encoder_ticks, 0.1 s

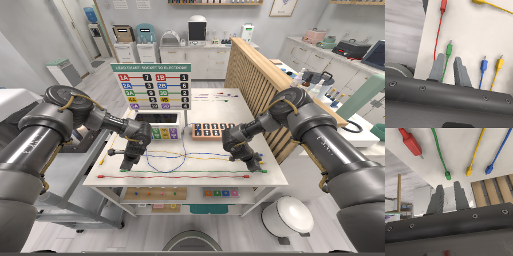R joints 90 9 -142 96 -80 -7 -92, 471 -355 63, 0 -67 -74, 100 0 0, 21. L joints 92 19 -135 100 -78 -11 82, 472 359 67, 1 54 -84, 100 -1 0, 21. Torso joints 857. Base. Head 0 45. Camera 131 0 695, 71 0 -71, 0 -100 0
3076,2154,427,3135,1138,1967,1004,21,3093,2266,507,3187,1157,1918,2986,21,857,0,0,2048,2048,2561

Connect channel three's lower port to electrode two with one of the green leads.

3067,2164,420,3126,1148,1954,994,21,3081,2270,502,3170,1168,1908,2971,21,857,0,0,2048,2050,2561
